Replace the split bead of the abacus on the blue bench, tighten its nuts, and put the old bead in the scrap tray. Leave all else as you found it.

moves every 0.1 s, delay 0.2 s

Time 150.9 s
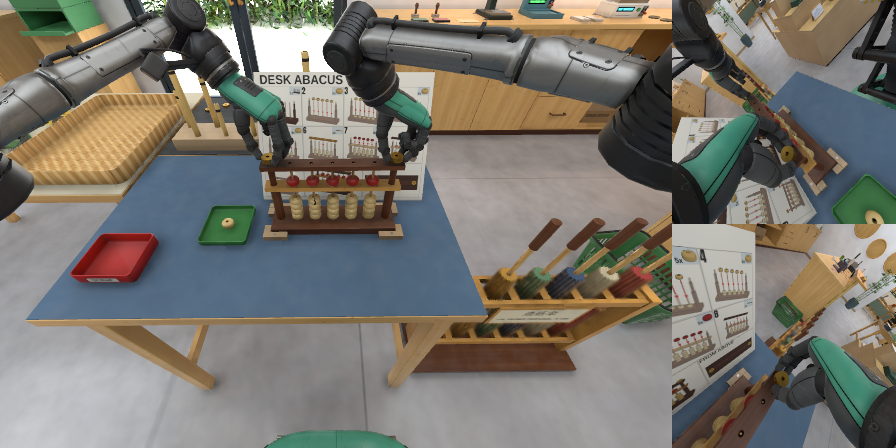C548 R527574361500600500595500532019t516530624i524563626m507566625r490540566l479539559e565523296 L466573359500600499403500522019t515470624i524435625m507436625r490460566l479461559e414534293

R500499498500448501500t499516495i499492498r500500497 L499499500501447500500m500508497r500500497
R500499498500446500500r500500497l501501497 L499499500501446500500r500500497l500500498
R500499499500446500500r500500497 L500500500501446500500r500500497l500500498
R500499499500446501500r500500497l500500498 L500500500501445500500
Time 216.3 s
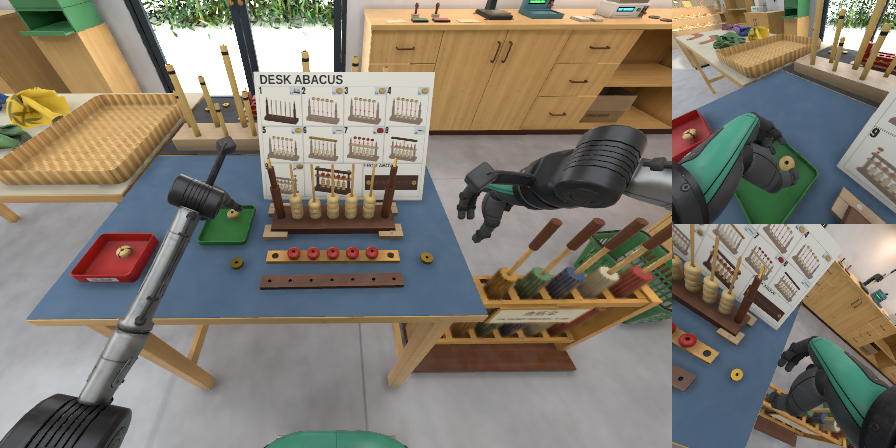C548 R560591331500600499500501600041t515519625i524574625m506575626r490540566l478539559e623538248 L433608364523584549590500457026t515481624i515425625m506457574r490460566l479461559e421600253

L500514499t500498500i500502500m500500501l500500501
L500511499t500501500r500500501
L500508500
L500504500
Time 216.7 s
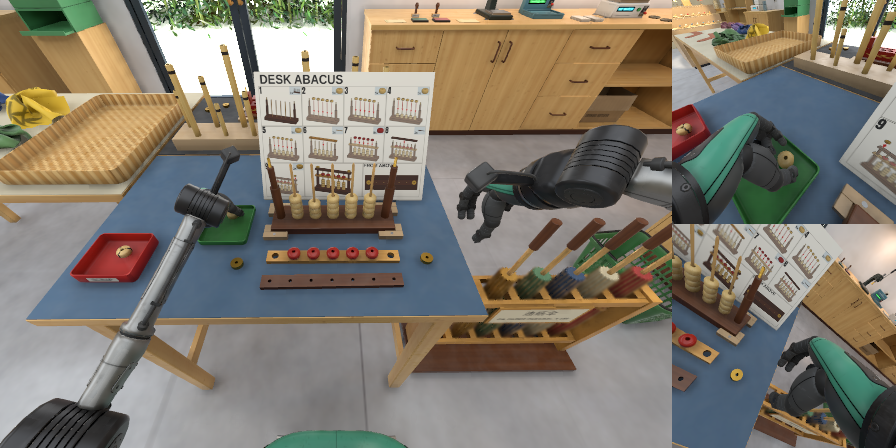C548 R560591331500600499500501600041t515519625i524574625m506575626r490540566l478539559e623538248 L434614364523584549590500457021t515478624i515427625m506457574r490460566l479461560e421601251

L500502500t499501500
Lr500500499
Li500500501
Lt499498500i500501500
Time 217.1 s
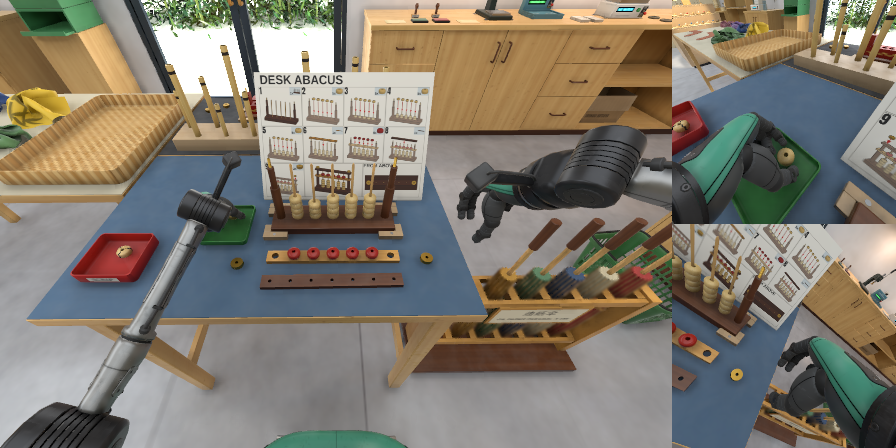C548 R560591331500600499500501600041t515519625i524574625m506575626r490540566l478539559e623538248 L434615364524584549590500457021t516478624i515428625m506457575r490460567l479461560e421601251

L500500500t499496500i500505500
L500499500
Lt499496500i500505500
Lt499496500i500505500
L500499500i500505500
Lt500501500i500501500
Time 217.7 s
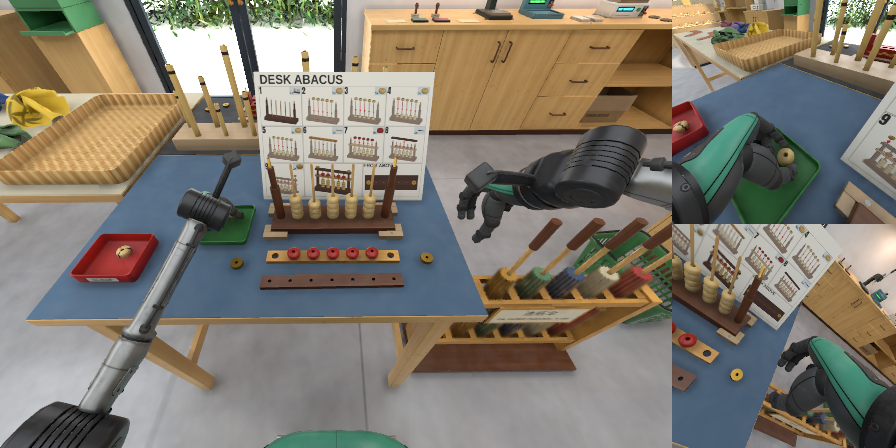C548 R560591331500600499500501600041t515519625i524574625m506575626r490540566l478539559e623538248 L434615364523584549590500457015t516475624i515432625m506457575r490460566l479461560e421601251

Lt500496499i500504499m500500499l500500499
Lt501491498i501508498m500500497r500500497l501500497
Lt501489497i501509497
Lt501489498i502510497m500500497r500500497l501500497
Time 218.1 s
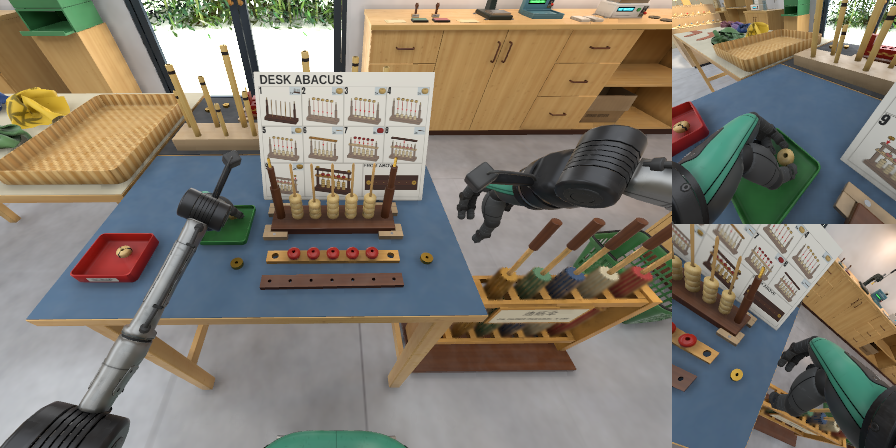C548 R560591331500600499500501600041t515519625i524574625m506575626r490540566l478539559e623538248 L434615364523584549590500457014t515474624i515434626m506457574r490460566l479461560e421601251

Li501509497m500500497r500500497l501500497
Lt500496499i500504499m500500497r500500497
Lt499506502i499493503m500500504r500500504l500500504
Lt499503502i499495503
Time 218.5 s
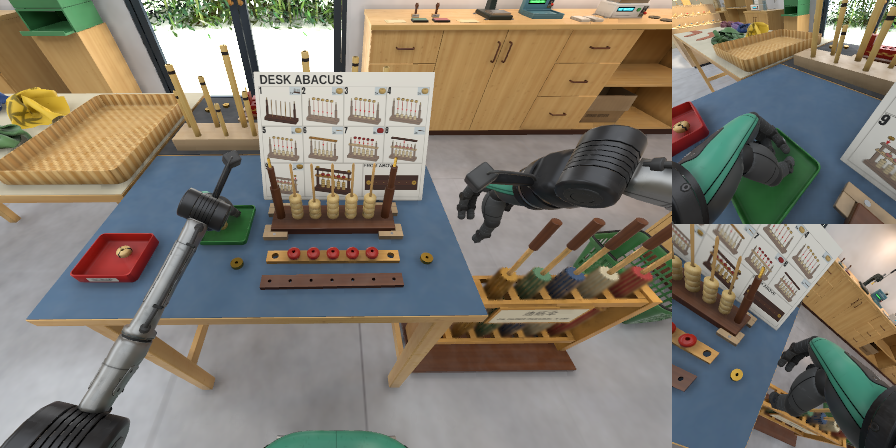C548 R560591331500600499500501600041t515519625i524574625m506575626r490540566l478539559e623538248 L434615364523584549590500457000t516463622i517444623m506457570r490460562l479461556e421601251

Li499498502
Lt500497501i500503501l500500501
Lt499496500i500504500
Lt500496500i501506500
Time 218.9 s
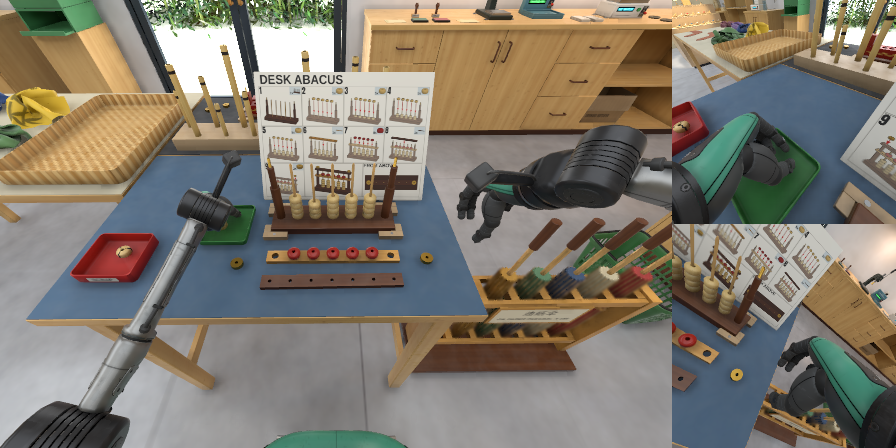C548 R560591331500600499500501600041t515519625i524574625m506575626r490540566l478539559e623538248 L434615364523584549590500457003t515466624i516440625m506457574r490460566l479461560e421601251

Lt500496500i501506500
Lt500496500i501505499
Lt500496500
L500497500t500505500i499493500
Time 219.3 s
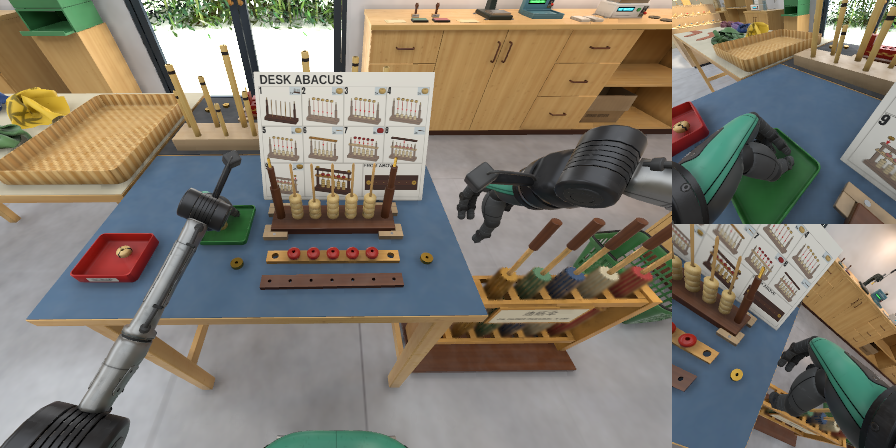C548 R560591331500600499500501600041t515519625i524574625m506575626r490540566l478539559e623538248 L434615364523584549590500457000t515462624i516446626m506457574r490460566l479461560e421601251

L500494500t500512500i498487500
L500490499t500517500i499483500
L500487499t500517500i499483500
L498487497
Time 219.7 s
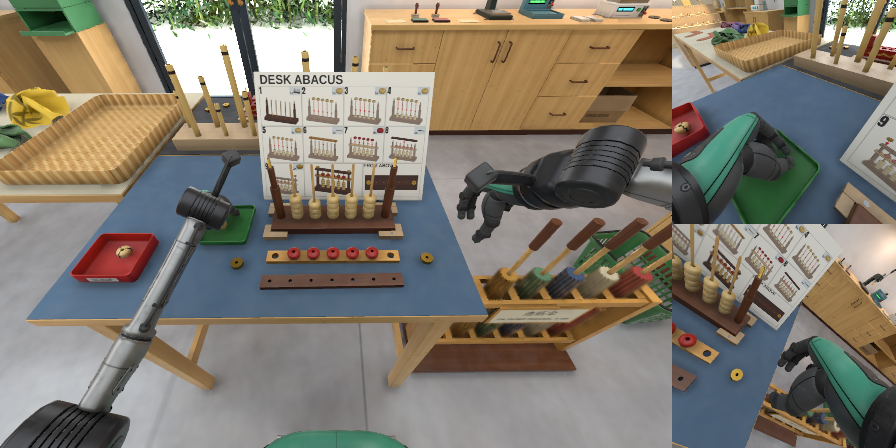C548 R560591331500600499500501600041t515519625i524574625m506575626r490540566l478539559e623538248 L434614364523584549590500457001t515465624i516441626m506457574r490460566l479461560e421601251

L496488494
L495492490i500499500
L494495489
L494498489
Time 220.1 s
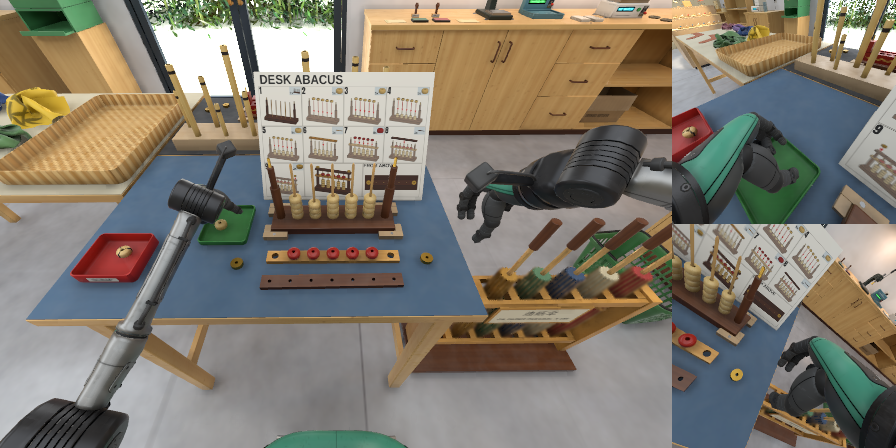C548 R560591331500600499500501600041t515519625i524574625m506575626r490540566l478539559e623538248 L433609363523584549590500457025t515481624i515425626m506457574r490460566l479461560e421600251

L495499491
L496500492
L496500492
L496501493
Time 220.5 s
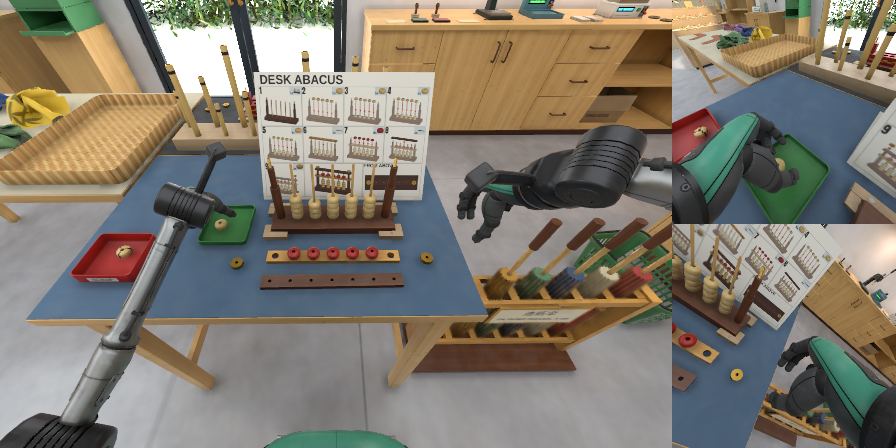C548 R560591331500600499500501600041t515519625i524574625m506575626r490540566l478539559e623538248 L431608358523584549590500457026t515482624i515425626m506457574r490460566l479461560e419601248

L496501495
L498500497
hold
L500500499
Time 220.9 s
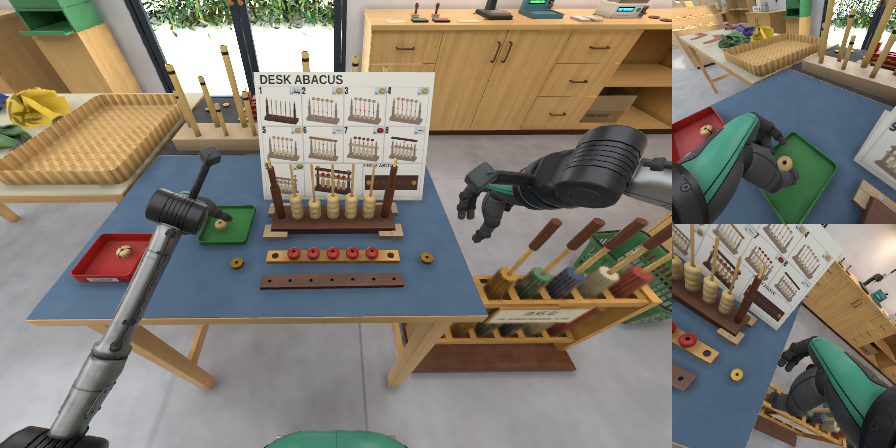C548 R560591331500600499500501600041t515519625i524574625m506575626r490540566l478539559e623538248 L429608356523584549590500457026t515482624i515425626m506457574r490460566l479461560e418602245

hold
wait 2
L499505499t500497500i500503500
L499511498t500492499i500507499m500500498r500500499l500500499
L499515498t500498500i500502500m499500500r500499500l500500499
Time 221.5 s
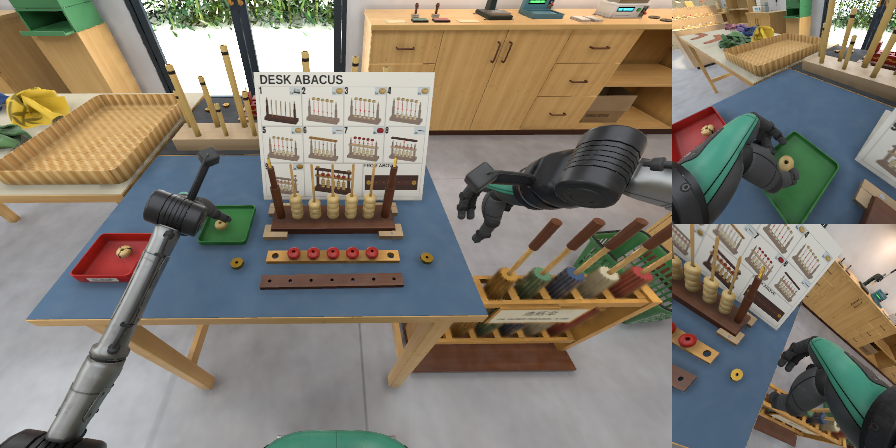C548 R560591331500600499500501600041t515519625i524574625m506575626r490540566l478539559e623538248 L429608355523584549590500457026t515482624i515425626m506457574r490460566l479461560e417602245

L500514499m500500501r500500501l500499500
L500512499m500500501r500500501l500500501e498500496
L500508500
L500504500
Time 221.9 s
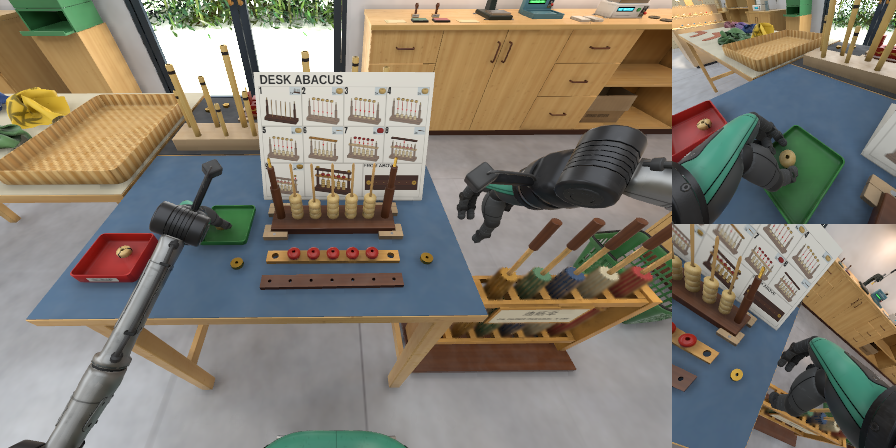C548 R560591331500600499500501600041t515519625i524574625m506575626r490540566l478539559e623538248 L429614355523584549590500457021t515479624i515428626m506457574r490460566l479461559e418602242

hold
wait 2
L500500500t499495500i500506500
L500499500
Lt499495500i500506500
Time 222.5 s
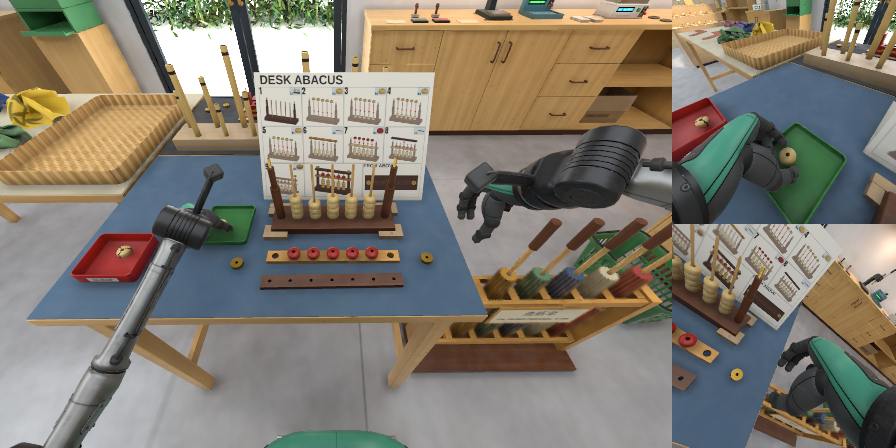C548 R560591331500600499500501600041t515519625i524574625m506575626r490540566l478539559e623538248 L428615355523584549590500457022t516479624i515427626m506457574r490460566l478461560e417602242

Lt499495500i500506500
L500499500i500506500
Lt500498499i500503499
Lt500494498i501507497m500500499r500500498l500500498
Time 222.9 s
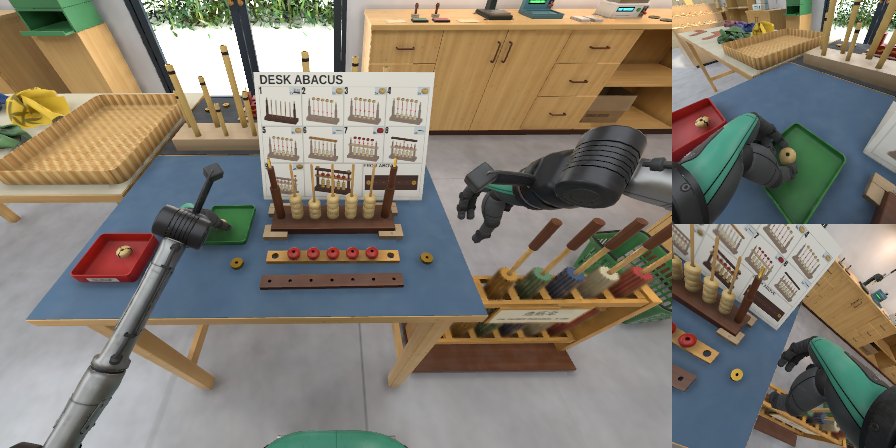C548 R560591331500600499500501600041t515519625i524574625m506575626r490540566l478539559e623538248 L428615355523584549590500457014t515474625i515434626m506457574r490460566l478461560e417602241

Lm500500497r500500497l501500497
Li500504499r500500497
Lm500500497r500500497l501499497
Lm500500497r500500497
